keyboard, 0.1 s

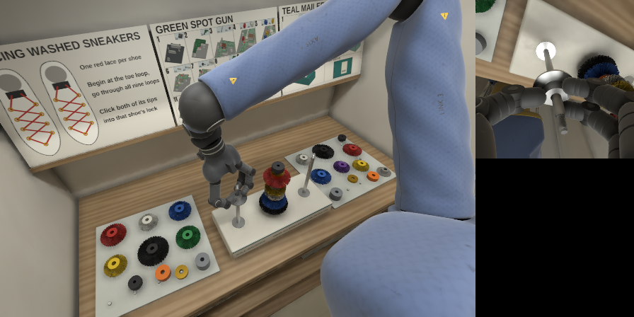R -13 548 425, 30 95 -6, 66 -16 73, 16, tips 0 -21 158, 15 18 160, -15 16 159. Base. Camera 1542, -2 68 73, 100 2 0

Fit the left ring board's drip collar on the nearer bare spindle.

> f13 w1 k1 l3 x14
